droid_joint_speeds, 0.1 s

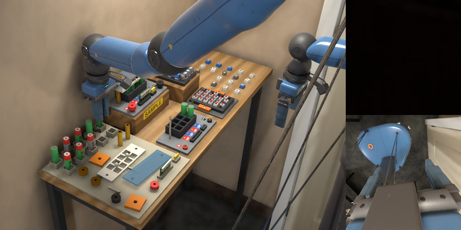R joints 1 -47 129 0 -82 -1, 151 -216 98, 0 0 -100, 0 -100 0, 94. L joints -13 36 40 0 -76 17, 610 90 71, 0 0 -100, 7 -100 0, 17. Torso joints 833. Base. Camera -169 864 876, 45 -67 -60, -82 -58 3

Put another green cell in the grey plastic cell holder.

[0.00, -0.01, 0.00, 0.00, 0.01, 0.00, 0.00, 0.00, -0.14, 0.47, 0.00, -0.33, 0.00, 0.86, 0.000, 0.000, 0.000, 0.00]
